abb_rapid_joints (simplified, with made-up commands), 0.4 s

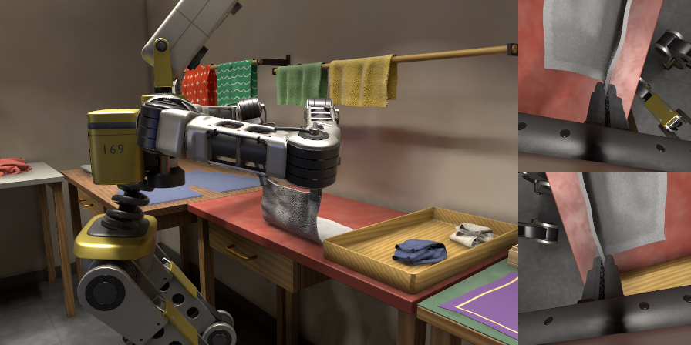R joints 78 37 -72 114 87 -91 -42, 394 -80 888, 3 21 -98, 89 43 12, 3. L joints 85 46 -79 141 82 -92 30, 302 113 889, 18 -10 -98, -90 -43 -12, 3. Torso joints 319. Base. Camera 105 -1037 1130, 15 97 -18, 99 -16 -2
T_ROB_R: MoveAbsJ [78.1,37.4,-72.2,113.7,87.1,-91.3,-42.0], v10, fine, tool0;
T_ROB_R: g_MoveTo 2.7;
T_ROB_L: MoveAbsJ [84.8,45.6,-79.4,141.2,82.0,-92.1,29.5], v10, fine, tool0;
T_ROB_L: g_MoveTo 2.8;
Set_torso [318.9];
Set_base [0.0,0.0,0.0];

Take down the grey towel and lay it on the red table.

T_ROB_R: MoveAbsJ [79.9,28.8,-73.5,98.7,88.8,-94.4,-47.5], v150, fine, tool0;
T_ROB_R: g_MoveTo 0.0;
T_ROB_L: MoveAbsJ [82.8,50.9,-77.8,132.2,85.9,-88.8,16.0], v150, fine, tool0;
T_ROB_L: g_MoveTo 2.2;
